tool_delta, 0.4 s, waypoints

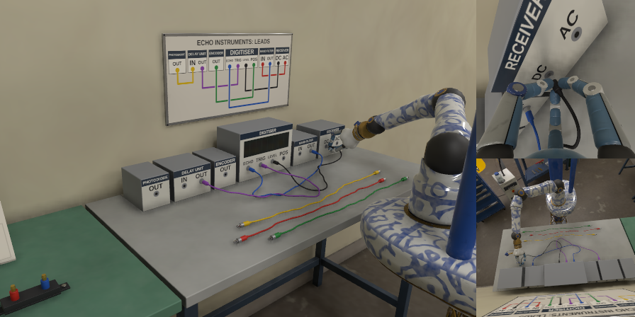R 426 519 1688, -50 58 65, 41 81 -40, 10, tips 0 -13 145, 12 7 145, -11 6 145. Base. Camera 1435, 1 33 95, 100 -2 0

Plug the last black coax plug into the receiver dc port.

R500494508499500500490t500511494i480490487m519492488 B500500500
